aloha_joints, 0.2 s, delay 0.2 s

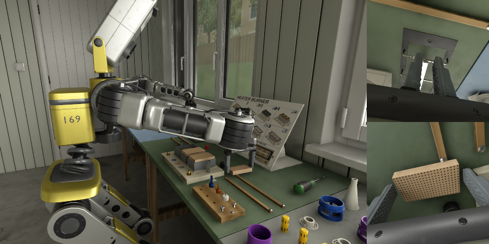R joints 76 31 -84 82 78 -87 -36, 505 -147 24, 0 1 -100, -100 5 0, 102. L joints 96 52 -106 90 -92 71 -140, 516 293 65, 15 0 -99, -2 100 -1, 17. Torso joints 300. Base. Camera -6 -779 398, 38 89 -23, 92 -39 -1
[1.671, 0.916, -1.855, 1.572, -1.601, 1.245, -2.452, 0.15, 1.328, 0.543, -1.470, 1.438, 1.368, -1.511, -0.633, 0.92, 0.300, 0.000, 0.000, 0.000]

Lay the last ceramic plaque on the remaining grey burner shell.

[1.671, 0.916, -1.855, 1.572, -1.601, 1.245, -2.452, 0.15, 1.328, 0.543, -1.470, 1.438, 1.368, -1.511, -0.632, 0.83, 0.300, 0.000, 0.000, 0.000]
